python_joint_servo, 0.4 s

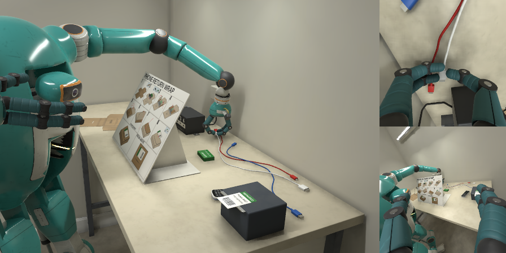R joints 22 42 40 109 -57 94 -112, 364 -309 360, 26 96 -9, 92 -28 -27, 126, tips 0 -75 146, 12 74 147, -12 74 147. L joints 78 71 -98 62 104 -69 38, 473 528 14, -13 11 -98, -84 -55 5, 6, tips 0 14 130, 12 -5 131, -12 -13 131. Torso joints 481. Base. Camera 753 -762 497, -28 90 -32, 95 30 1
right.servo_j([0.390, 0.734, 0.690, 1.899, -0.989, 1.645, -1.955])
right.gripper.move(0.126)
right.move_thumb(0.000, -0.075, 0.146)
right.move_index(0.012, 0.074, 0.147)
right.move_middle(-0.012, 0.074, 0.147)
left.servo_j([1.357, 1.238, -1.711, 1.079, 1.808, -1.201, 0.660])
left.gripper.move(0.006)
left.move_thumb(0.000, 0.014, 0.130)
left.move_index(0.012, -0.005, 0.131)
left.move_middle(-0.012, -0.013, 0.131)
torso.move(0.481)
base.move(0.000, 0.000, 0.000)

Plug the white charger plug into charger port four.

right.servo_j([0.388, 0.733, 0.690, 1.899, -0.990, 1.645, -1.956])
left.servo_j([1.493, 1.383, -1.762, 1.345, 1.770, -1.274, 0.905])
left.gripper.move(0.000)
left.move_thumb(0.000, 0.007, 0.126)
left.move_index(0.012, 0.001, 0.128)
left.move_middle(-0.012, -0.006, 0.128)
